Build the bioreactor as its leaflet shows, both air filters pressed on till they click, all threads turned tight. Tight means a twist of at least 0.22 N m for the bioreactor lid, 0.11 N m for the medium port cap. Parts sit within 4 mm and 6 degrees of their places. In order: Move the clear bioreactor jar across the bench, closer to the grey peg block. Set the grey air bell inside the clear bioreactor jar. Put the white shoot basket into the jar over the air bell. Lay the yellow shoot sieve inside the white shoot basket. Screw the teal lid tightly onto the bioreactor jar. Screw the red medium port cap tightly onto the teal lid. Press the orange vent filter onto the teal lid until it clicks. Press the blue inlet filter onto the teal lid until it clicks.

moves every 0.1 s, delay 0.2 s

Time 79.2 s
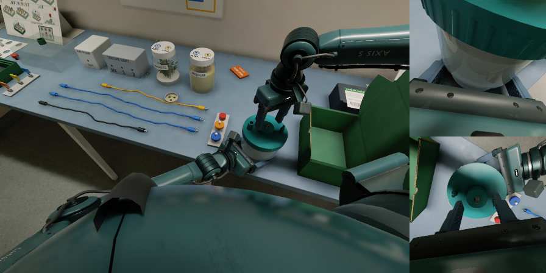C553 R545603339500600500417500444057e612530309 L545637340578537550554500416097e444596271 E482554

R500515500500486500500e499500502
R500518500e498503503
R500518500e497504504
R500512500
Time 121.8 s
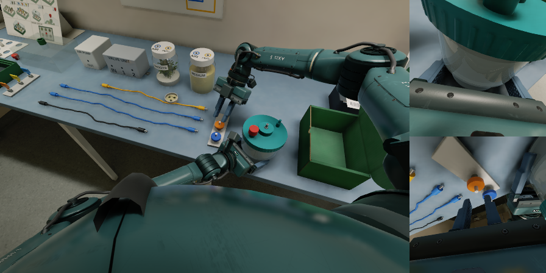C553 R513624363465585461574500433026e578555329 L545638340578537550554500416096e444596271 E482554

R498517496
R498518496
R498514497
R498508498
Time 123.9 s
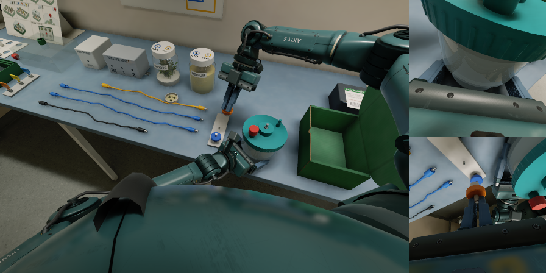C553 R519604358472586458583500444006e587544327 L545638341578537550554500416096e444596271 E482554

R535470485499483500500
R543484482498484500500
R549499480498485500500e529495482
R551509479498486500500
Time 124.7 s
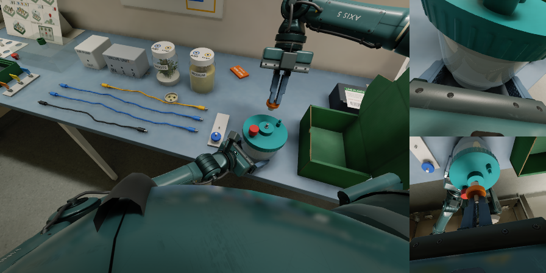C553 R552591345491585448598500482006e606539315 L545637340578537550554500416096e444596271 E482554

hold
hold
R498504497
R498507495
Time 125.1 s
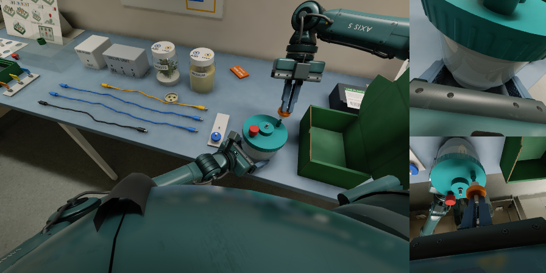C553 R556594343493585448599499486006e607539314 L545637340578537550554500416096e444596271 E482554

R499508496
R499506499
R500506500
R500508500
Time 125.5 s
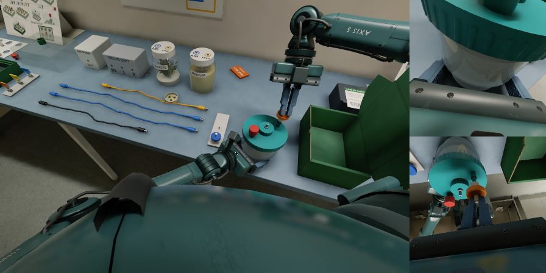C553 R556597342493585448599499485006e608540313 L545637340578537550554500416096e444596271 E482554

R500511499
R500513499
R499508500
hold
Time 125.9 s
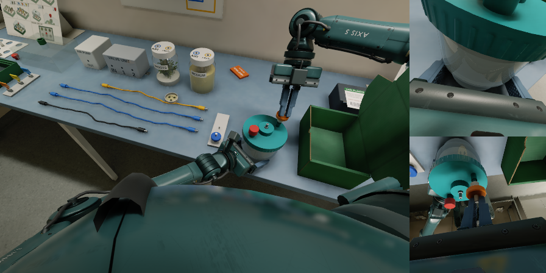C553 R556599342493585448599499485006e607541314 L545637340578537550554500416096e444596271 E482554

hold
R499508499
R499511498
R499513497
R499516496
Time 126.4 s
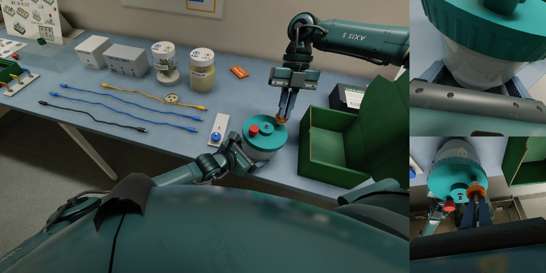C553 R556600342493585448599499485006e607541314 L545637341578537550554500416096e444596271 E482554

hold
R499515496
R499510498500500500500
R499505499
R499501499
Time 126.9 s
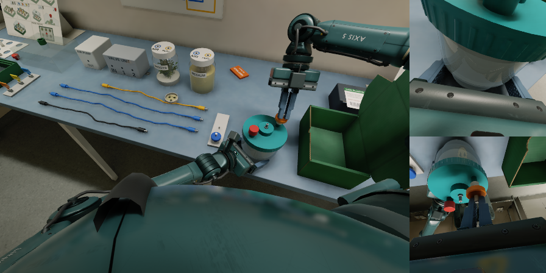C553 R556600342493585448599500485006e607541314 L545637341578537550554501416096e444596271 E482554

R499498499
hold
R500498500
hold
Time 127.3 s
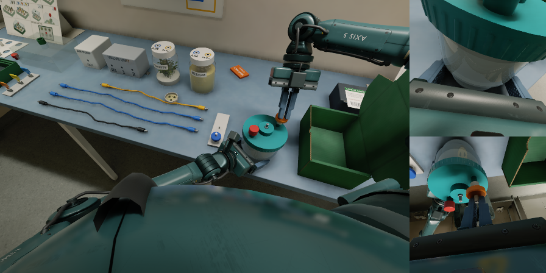C553 R556599342493585448599499485006e608541313 L545637340578537550554501416096e443596271 E482554

hold
R499500500
R499501500501500500516
hold
hold
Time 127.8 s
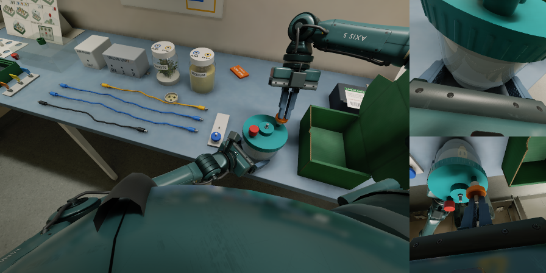C553 R556599342493585448599499485006e607541313 L545637340578537550554501416096e444596271 E482554

R501501500
R501499501
R500490503
R498481505500500500504
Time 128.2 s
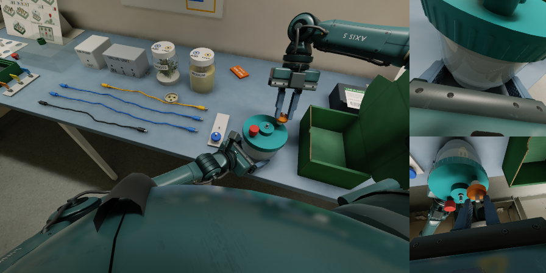C553 R556600342493585448599500485022e608541313 L545637340578538550554500416096e444596271 E482554

R490481507
R480486507500501500500
R466493507500502500500
R455498507500503500500e474497521
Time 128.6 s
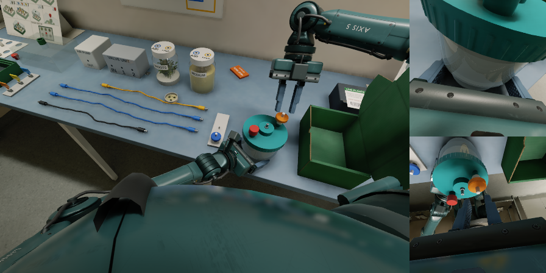C553 R553593344493585448599500485026e605539316 L545637341578538550554500416096e444596271 E482554

R448501508500505500500e468499523
R449503508500506500500
R454512507500506500500
R460523506500506500500
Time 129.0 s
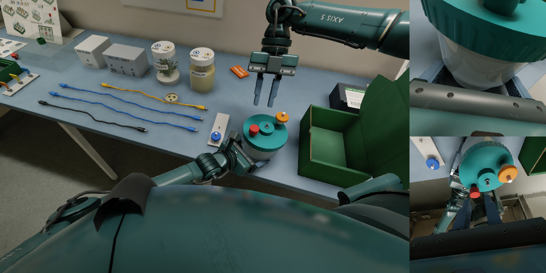C553 R535592347490585449598499480026e593539324 L545637340578538550554500416096e444596271 E482554

R468535504500505500500
R474543504500505500500
R479547504501505500500
R480547503501505501500
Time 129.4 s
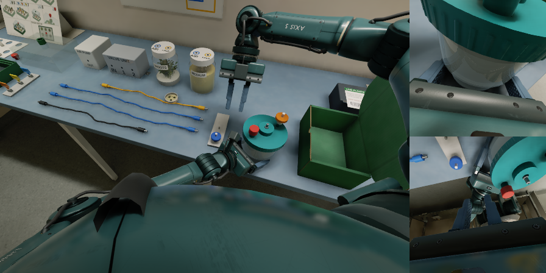C553 R519603349486585449596499473026e582546329 L545637340578538550554500416096e444596271 E482554

R483541502
R487532502500502500500
R492518502
hold
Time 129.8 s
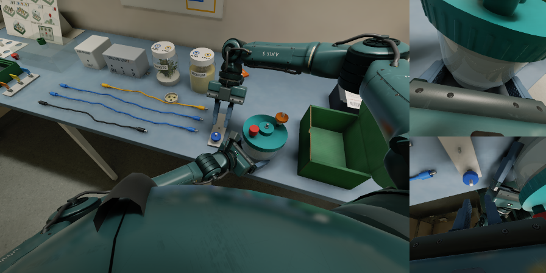C553 R511621350483585450594500467026e574554330 L545637340578538550554500416096e444596271 E482554

hold
hold
hold
R500509496
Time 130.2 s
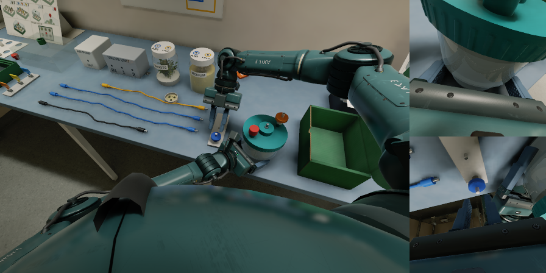C553 R509624350483585450594499466026e573555330 L545637341578538550554500416096e444596271 E482554

R499517493
R499519492
R498514495
R499508497
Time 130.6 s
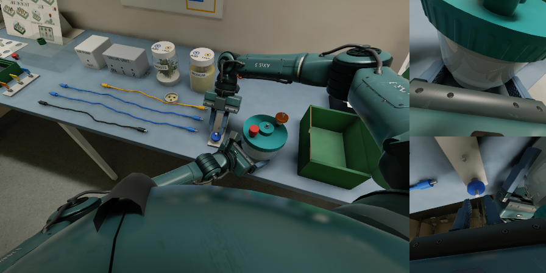C553 R509628348483585450594499466026e573557330 L545637340578538550554500416096e444596271 E482554

hold
hold
R500503500500500500474
hold
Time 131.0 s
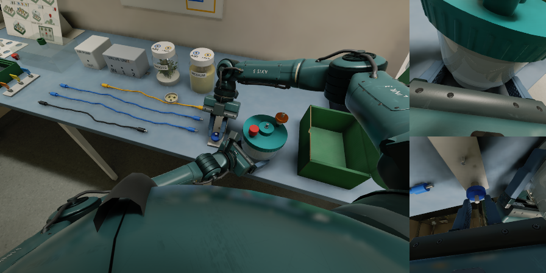C553 R509630347483585450594500466026e573558330 L545637341578538550554500416096e444596271 E482554

R501503499
hold
hold
hold
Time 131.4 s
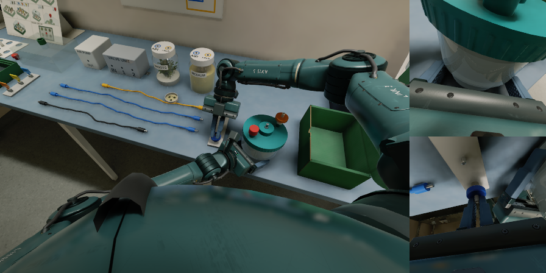C553 R509630348482585450594500466007e573558330 L545637341578538550554500416096e444596271 E482554

R500498499
R500490499
R503477502
R507467506
R513460511
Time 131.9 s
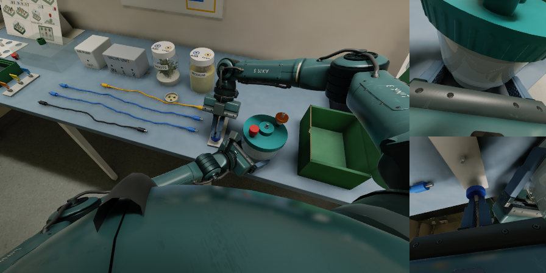C553 R509628347483585450594500466006e574556329 L545637340578538550554500416096e444596271 E482554

R518456515
R521454516
R522453517e510476500
R525458515
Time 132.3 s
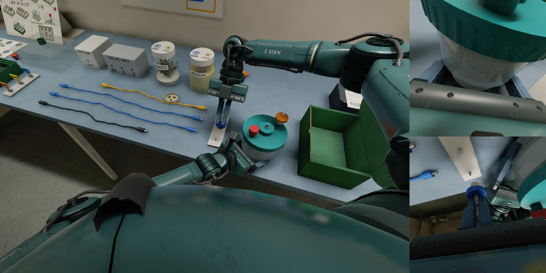C553 R515611352482585451594500466006e580548330 L545637340578538550554500416096e444596271 E482554

R528466510
R534477500
R540489489
R540497477
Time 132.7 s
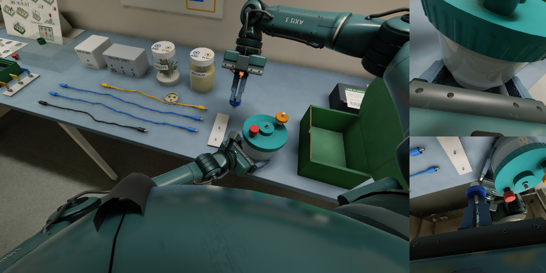C553 R526595357483585451594500466006e587540327 L545637340578538550554500416096e444596271 E482554

R534500464
R524501459
R516500462
R510500473
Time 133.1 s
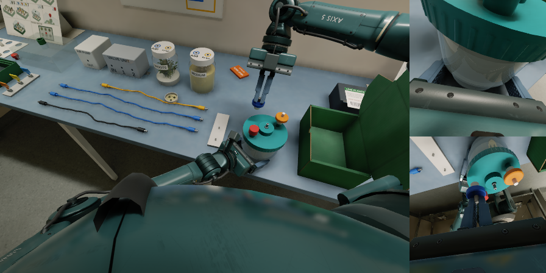C553 R541593346483585451594500466007e603540317 L545637340578538550554500416096e443596271 E482554

R504500488
hold
hold
hold
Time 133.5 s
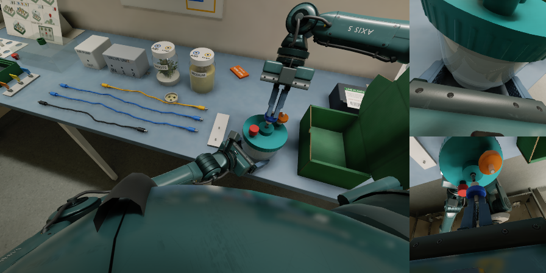C553 R545593337483585451594499466007e608540313 L545637341578538550554500416096e444596271 E482554

R500500500
R500501500
R500504500
R500508500
R500508501
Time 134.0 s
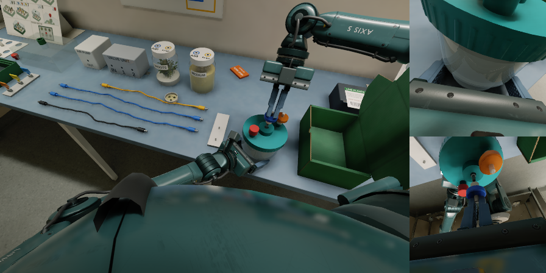C553 R545594337483585451594499467007e608540313 L545637340578538550554500416096e444596271 E482554

R501507500
R501506500
R500506500
R500507500
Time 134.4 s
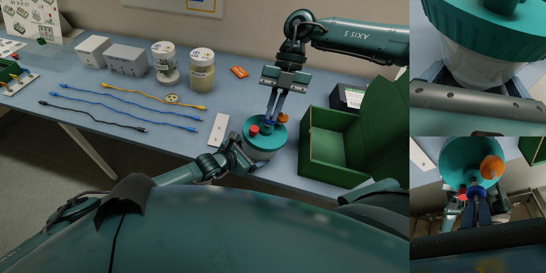C553 R545597337483585451594499467007e608541313 L545637340578538550554500416096e444596271 E482554

R500507500
R500505500
hold
hold
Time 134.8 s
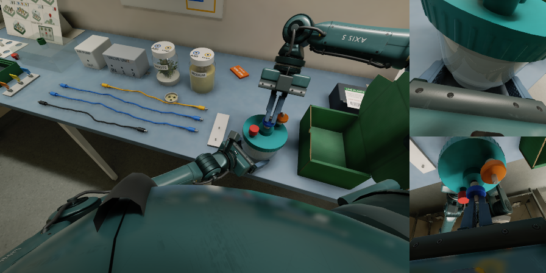C553 R545598338483585451594500467007e608541313 L545637341578537550554500416096e444596271 E482554

R500507499
R500510498
R500513497
R499516497
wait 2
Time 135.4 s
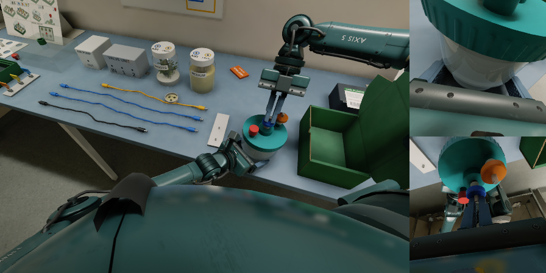C553 R545598338483585451594500467007e608541313 L545637341578537550554500416096e444596272 E482554

R500510498
R501505499
R501501500
R500498500
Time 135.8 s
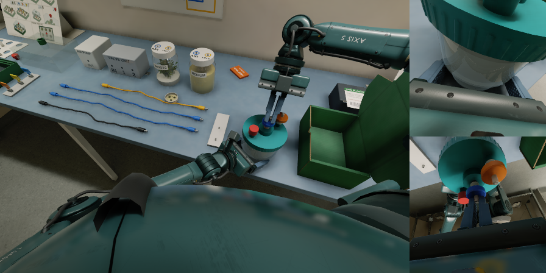C553 R545598338483585451594500467007e608541313 L545637341578537550554500416096e444596271 E482554

hold
R500498500
hold
hold
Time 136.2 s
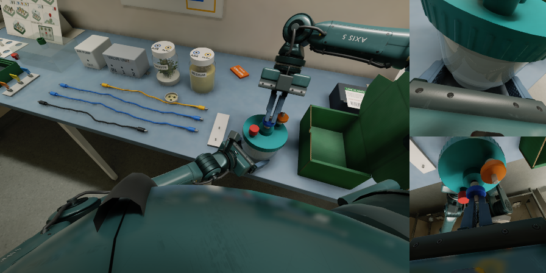C553 R545598338483585451594499467007e608541313 L545637340578538550554500416096e444596271 E482554

R500501500
R500502500500500500516 L500500500500500500513
R500502500
hold
hold
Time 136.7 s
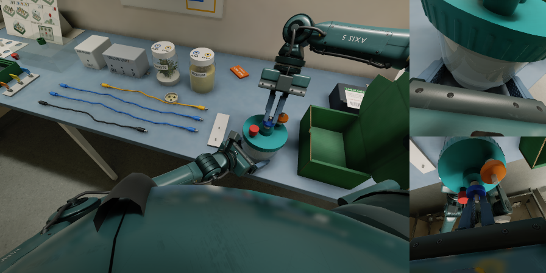C553 R545598338483585451594500467021e608541313 L545637340578538550554501416109e444596271 E482554

R500499500 L499500499
R501491502 L491496494
R501481504500500500540e500491501 L481492488
R501471505500500500540 L473488484
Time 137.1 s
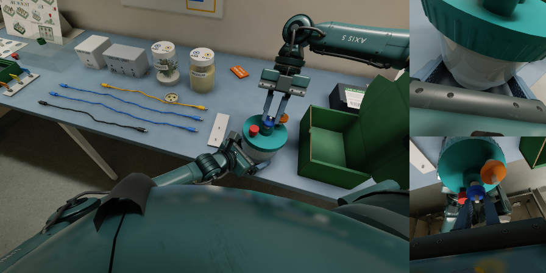C553 R545597338483585451594499467023e608541313 L544637339578538550554500416109e442597270 E482554

R501465504500500500540 L470485482
R501468502500500500540 L470482482
R501475501499500500540 L471478483e466500486
R500486500499500500540 L474474487e468495491
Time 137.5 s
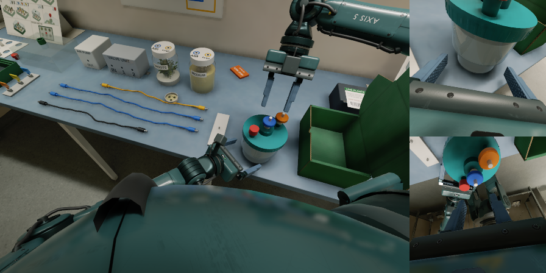C553 R546584339483585451594500466055e608537313 L532631332578538550554500416109e428600262 E482554

R500495500500500500540 L475472491e471493494
R500500500500500500537 L473479491e470491493
L469489489e468490490
L468496490e469489488
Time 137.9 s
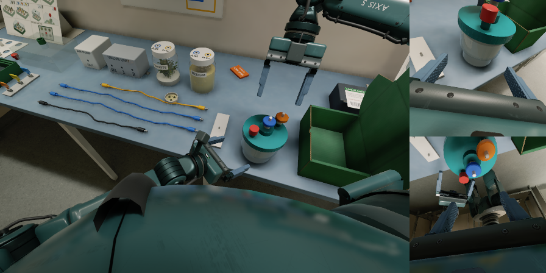C553 R546580339483585451594500466091e608536313 L521620327578538550554500416109e415598258 E482554

L472499491e474490490
L484501495e485493494
L495501498e494497498
R500500500 Le500499500
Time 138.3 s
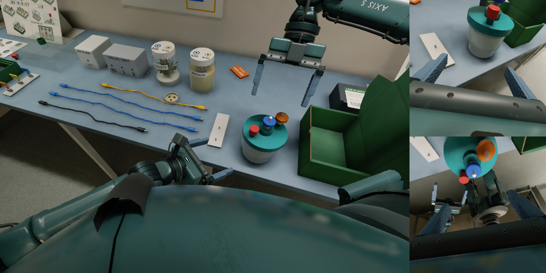C553 R546581339483585450594499466110e608536313 L510619323578538550554500416109e405594254 E482554

hold
hold
L500500500
hold
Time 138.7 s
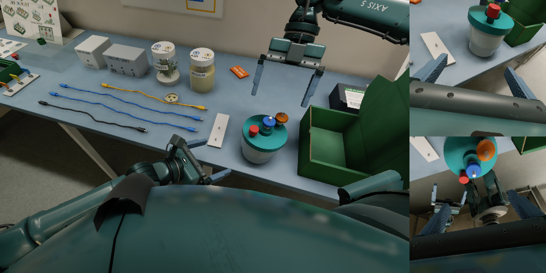C553 R546581339483585450594499466110e608536313 L510619323578538550554500416109e405594254 E482554

hold
hold
hold
hold
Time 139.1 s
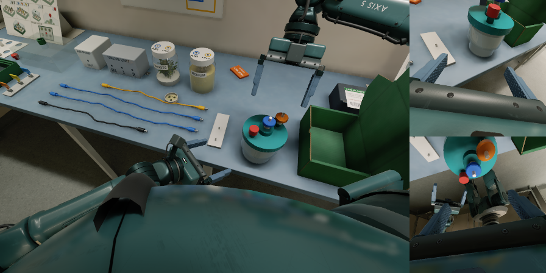C553 R546581339483585450594499466110e608536313 L510619323578538550554500416109e405594254 E482554

done
